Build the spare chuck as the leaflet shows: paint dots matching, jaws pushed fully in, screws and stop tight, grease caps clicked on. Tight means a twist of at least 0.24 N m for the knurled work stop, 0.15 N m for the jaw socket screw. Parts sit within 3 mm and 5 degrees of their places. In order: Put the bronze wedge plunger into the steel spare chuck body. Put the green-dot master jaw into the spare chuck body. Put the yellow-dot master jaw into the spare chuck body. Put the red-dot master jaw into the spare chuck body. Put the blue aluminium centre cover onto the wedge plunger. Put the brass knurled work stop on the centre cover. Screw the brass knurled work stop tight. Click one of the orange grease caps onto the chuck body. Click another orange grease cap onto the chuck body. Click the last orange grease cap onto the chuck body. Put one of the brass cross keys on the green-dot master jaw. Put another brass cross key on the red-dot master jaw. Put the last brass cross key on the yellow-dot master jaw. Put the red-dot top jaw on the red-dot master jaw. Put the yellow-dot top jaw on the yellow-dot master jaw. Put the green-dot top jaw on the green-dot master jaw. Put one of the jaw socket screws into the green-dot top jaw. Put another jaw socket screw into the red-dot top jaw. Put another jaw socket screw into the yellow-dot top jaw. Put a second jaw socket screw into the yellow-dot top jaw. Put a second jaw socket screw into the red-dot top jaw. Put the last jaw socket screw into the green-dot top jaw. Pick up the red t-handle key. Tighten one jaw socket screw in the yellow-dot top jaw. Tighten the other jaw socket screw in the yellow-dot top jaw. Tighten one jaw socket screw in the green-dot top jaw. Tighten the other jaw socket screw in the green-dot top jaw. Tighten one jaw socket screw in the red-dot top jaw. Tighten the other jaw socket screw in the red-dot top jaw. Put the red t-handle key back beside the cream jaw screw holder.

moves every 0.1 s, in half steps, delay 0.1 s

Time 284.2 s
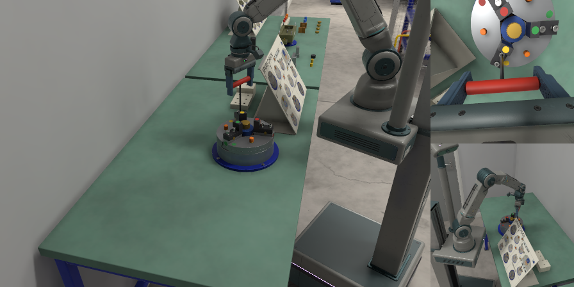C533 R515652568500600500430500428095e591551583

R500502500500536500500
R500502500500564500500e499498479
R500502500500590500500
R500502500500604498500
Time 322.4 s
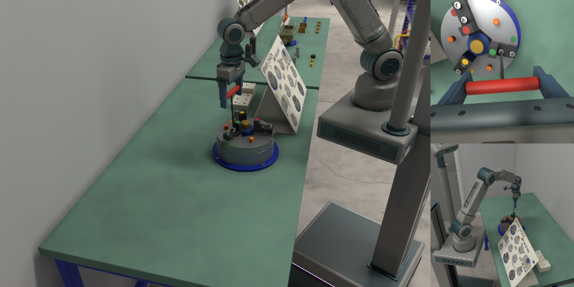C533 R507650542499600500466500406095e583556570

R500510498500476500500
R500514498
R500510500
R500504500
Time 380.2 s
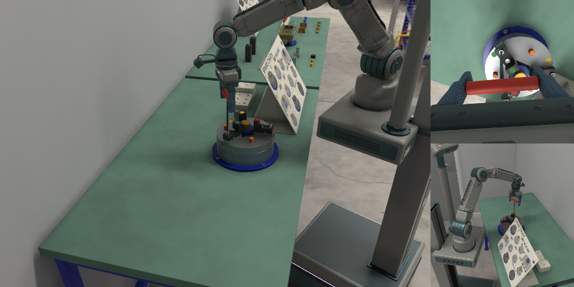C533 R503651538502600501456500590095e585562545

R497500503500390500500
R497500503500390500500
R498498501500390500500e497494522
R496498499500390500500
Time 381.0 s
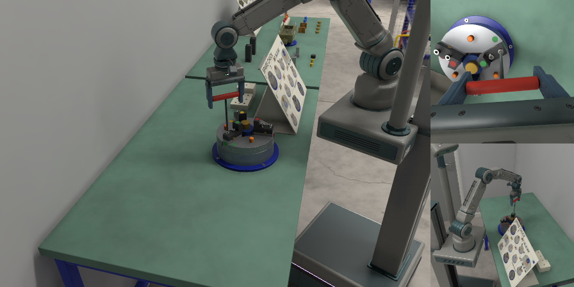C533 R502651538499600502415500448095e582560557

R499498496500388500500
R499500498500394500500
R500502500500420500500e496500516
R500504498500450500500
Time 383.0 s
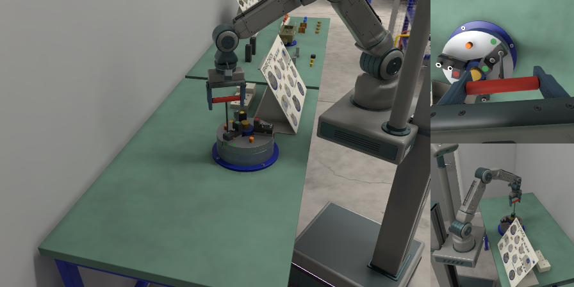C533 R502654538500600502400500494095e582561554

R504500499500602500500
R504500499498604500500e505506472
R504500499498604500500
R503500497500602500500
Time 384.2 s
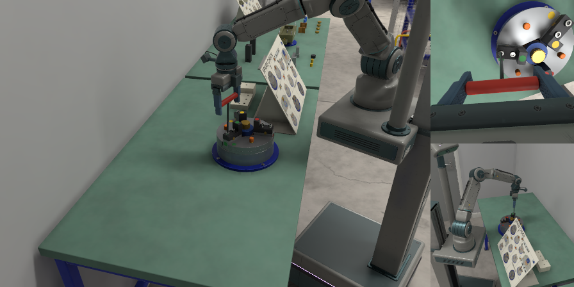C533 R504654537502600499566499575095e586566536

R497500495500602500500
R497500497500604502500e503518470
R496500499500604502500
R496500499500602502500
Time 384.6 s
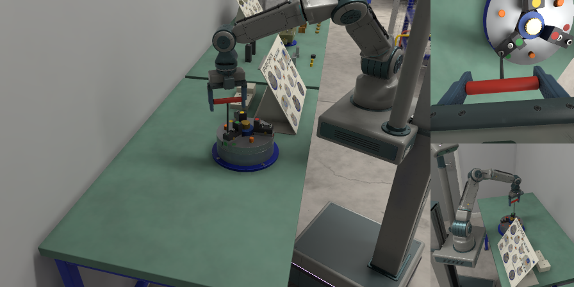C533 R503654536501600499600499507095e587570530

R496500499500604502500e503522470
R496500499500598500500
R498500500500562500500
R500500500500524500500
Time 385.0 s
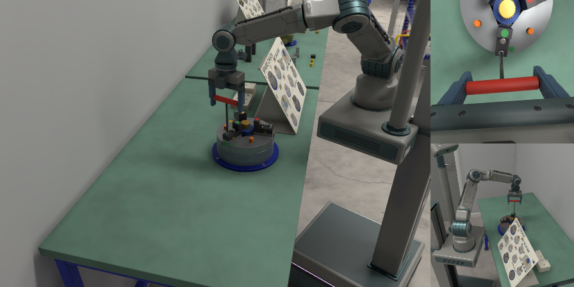C533 R502654536500600499581500441095e587575524

hold
hold
R500494500500492500500
R502486500500478500500
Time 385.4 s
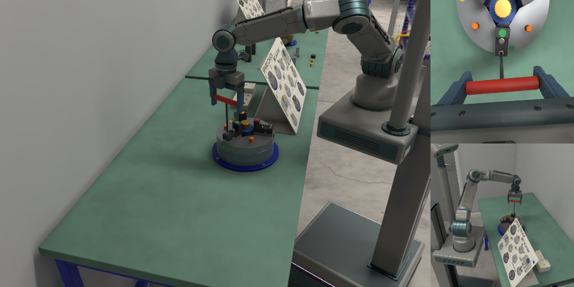C533 R502654536499600499580500440095e587575524

R508468502500458500500
R513456505500438500500e515470520
R518466509500416500500e518466525
R522478510500402500500e519462532
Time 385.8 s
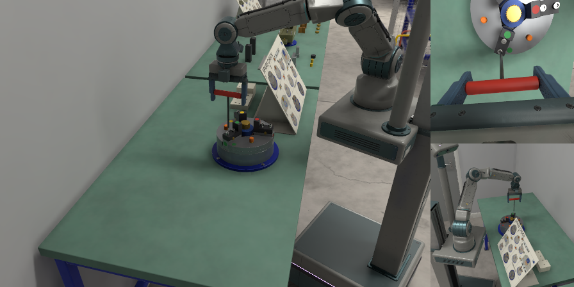C533 R504647537500600499596500472095e589571527

R526484513500396500500e518460535
R526484511500394500500e517462537
R524488510500392500500e517466537
R524490510500392498500
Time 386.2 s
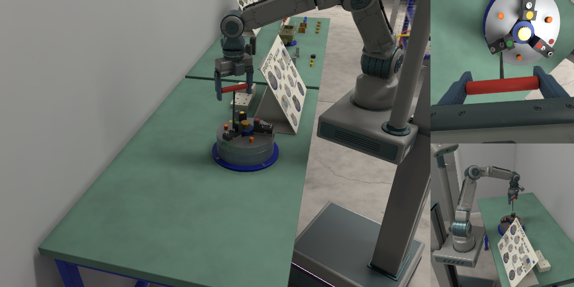C533 R509644539501600498587500549095e593562534

R524492510500394498500
R524492510500394500500
R526496511500394500500
R524498510500394500500e517478531
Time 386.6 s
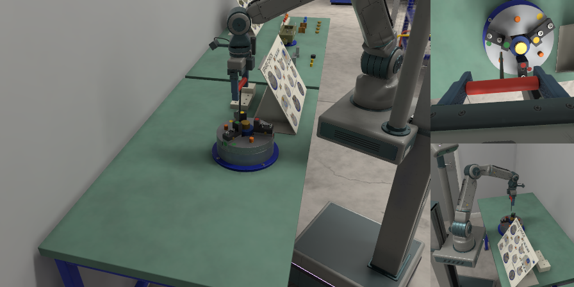C533 R515642541502600500525500597095e596556543

R524500510500394500500e516480527
R525502508500394500500e515482531
R524504510500394500500e514482533
R524504510500392500500e515484531
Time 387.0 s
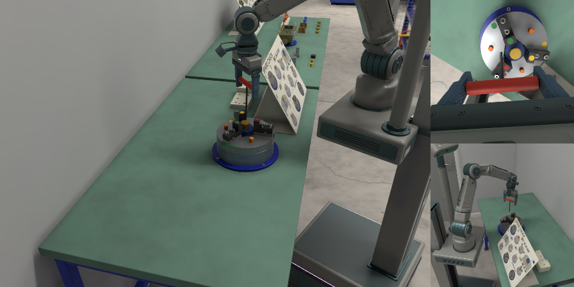C533 R521643544501600501439500579095e600550552

R524504510500392500500e515484529
R524504510500394500500
R522502510500394500500
R522502510500394500500
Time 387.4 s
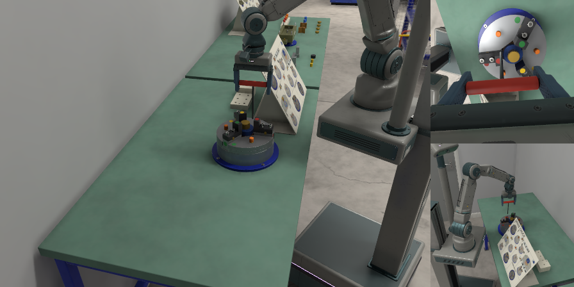C533 R525644546500600502402500520095e603548557

R524504510500394500500
R524506510500394500500
R524508510500396500500e516492517
R521510507500406500500
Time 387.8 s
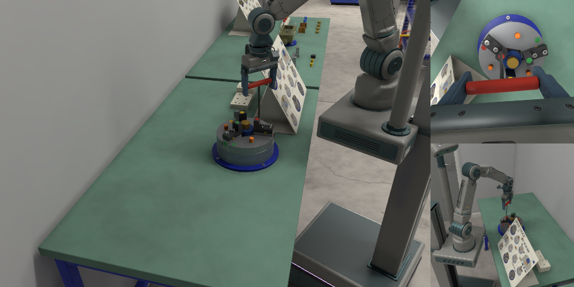C533 R530645548499600501418500443095e606545563

R514518503500438500500
R505524503500472500500
R501518502500490500500
hold
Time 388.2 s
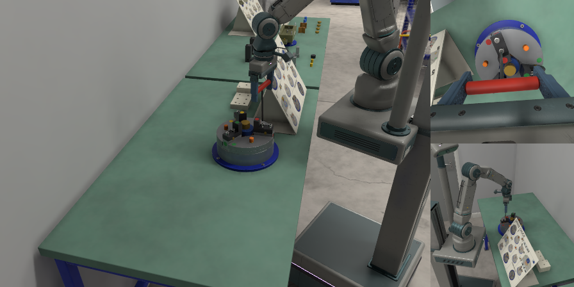C533 R532649549499600501446500416095e606545565

hold
hold
R500504498
R500510498
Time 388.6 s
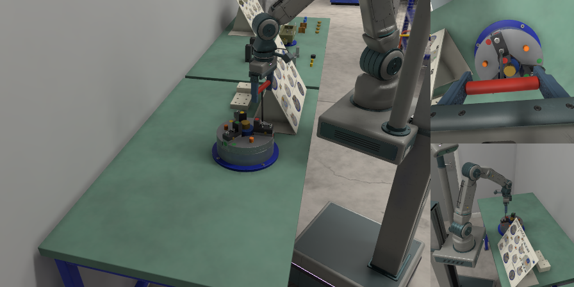C533 R532649549499600501446500416095e607545565

R500514500
R500514500
hold
hold
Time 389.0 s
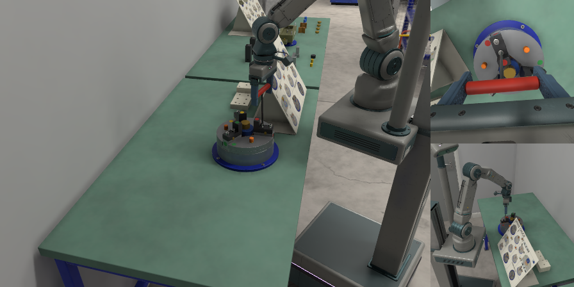C533 R532652549499600501446500416095e605545564

hold
R501500502500516500500
R501502502500536500500
R501502502500566500500
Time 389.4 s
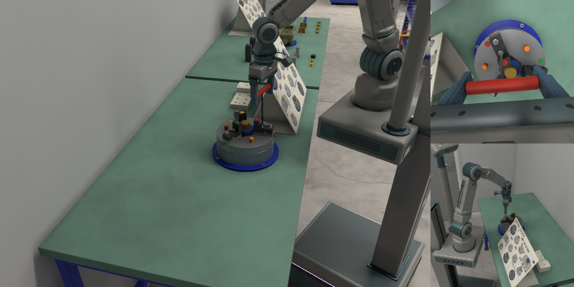C533 R532652549498600501439500421095e605545564

R501502502500590498500
R501502502500602498500e502502478
R504502501500606500500
R504502501500606500500
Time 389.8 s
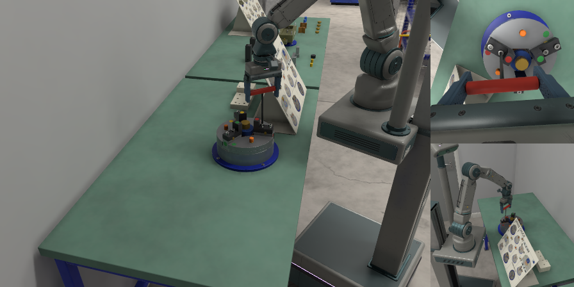C533 R533652549500600502401500486095e606545560

R504500501500604500500
R502500500500604498500
R504500499500606500500e503504478
R504500499500606500500
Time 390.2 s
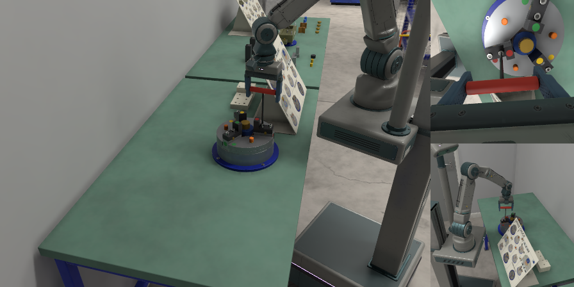C533 R534652550502600502421500561095e606546557

R504500499500606500500
R502500499498604500500e503504478
R502500499500604500500
R501500496500606500500
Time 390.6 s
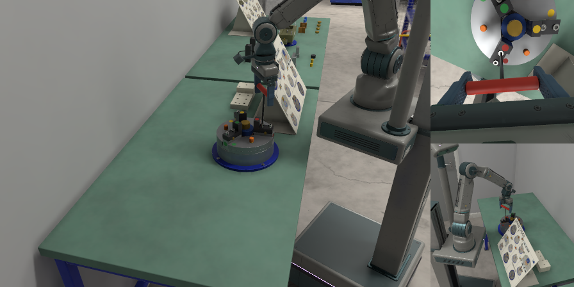C533 R534653549502600500479500598095e607547553

R501500496500606500500
R501500496500604502500e507508471
R501500496500604502500
R499500496502606500500
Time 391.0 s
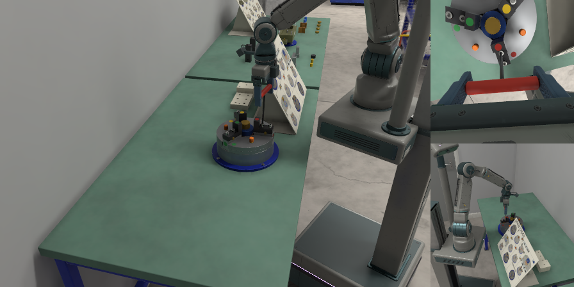C533 R535653548502600499563499578095e609548546

R499500498500606500500
R499500498500604502500e507514463
R498500500500604502500
R496500499502604500500
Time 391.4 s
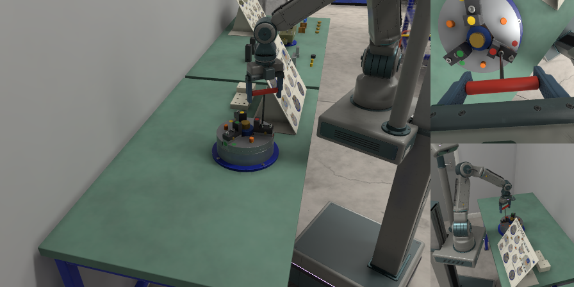C533 R534653548501600498598500519095e610550541

R496500499502604500500e504526452
R498500500502606500500
R498498500502596500500
R500490502502544500500
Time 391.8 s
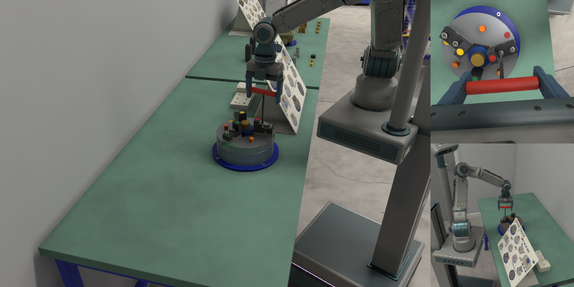C533 R534653548500600499578500437095e611557529

R501482502500486500500
R501484502500436500500e505478530
R502494500500404500500e500474541
R502500499500392500500
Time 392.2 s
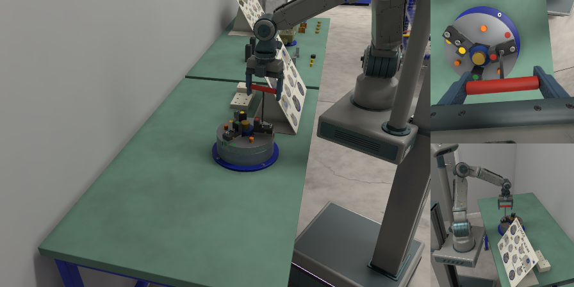C533 R534650548500600499596500471095e612553534

R506500501498392500500
R505498505498390500500e495482544
R503498505500390500500
R501500502500390500500
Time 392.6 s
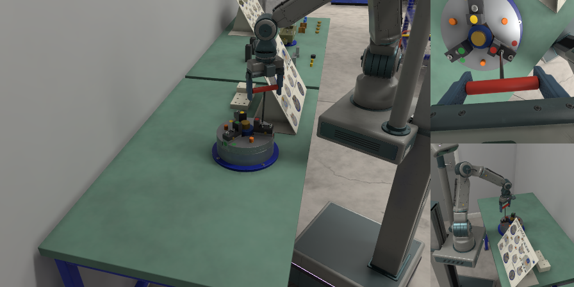C533 R535650548501600499591500542095e611550542

R501498504500390500500
R501498504500390500500
R499500504500390500500e494494523
R499500504500390500500
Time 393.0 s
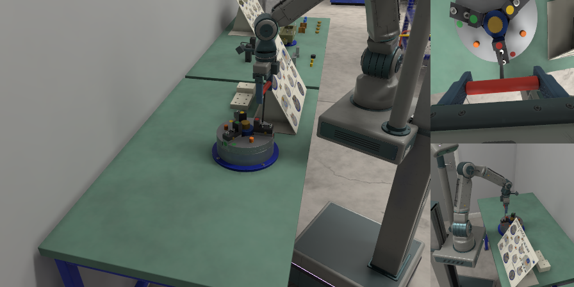C533 R535650549502600500519500598095e609547551

R499500504500390500500
R497498503500390500500
R497498503500390500500e496498516
R498500501500390500500
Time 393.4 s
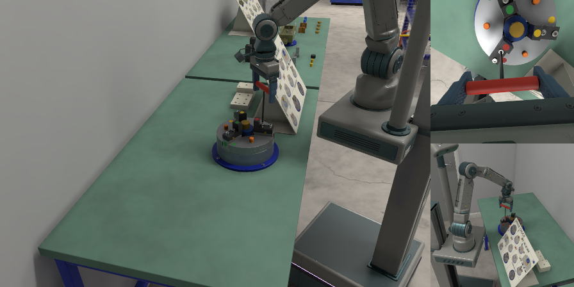C533 R534650549502600501449500586095e608546555

R498500500500390500500
R496498501500390500500
R496498501500390500500
R496500499500390500500e499498512
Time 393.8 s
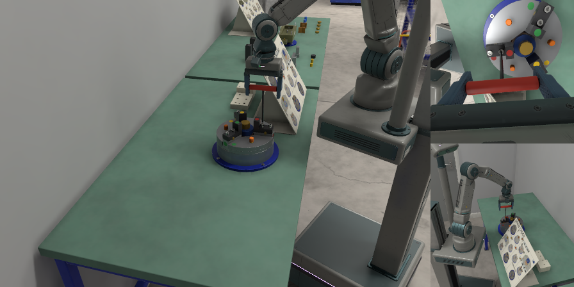C533 R533650550501600502400500510095e607545560

R499500498500388500500
R499500496500388500500
R499498498500390502500
R499500498498390500500
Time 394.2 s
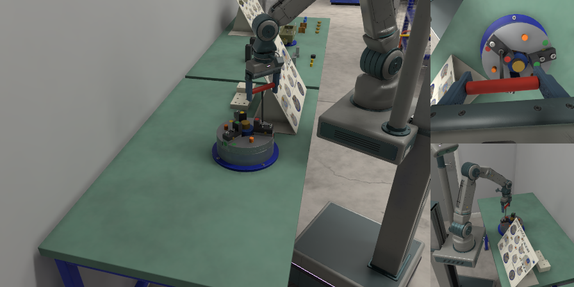C533 R533650549499600502427500432095e607545563

R501500496500394500500e498498510
R501502496500420500500
R500504498500452500500
R500510502500478500500
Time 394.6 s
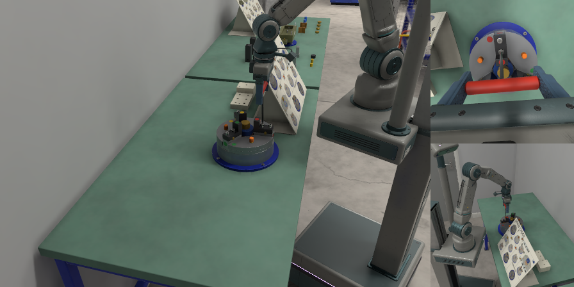C533 R533650548498600501478500402095e606544565

R500514500
R502510499500498500500
hold
hold
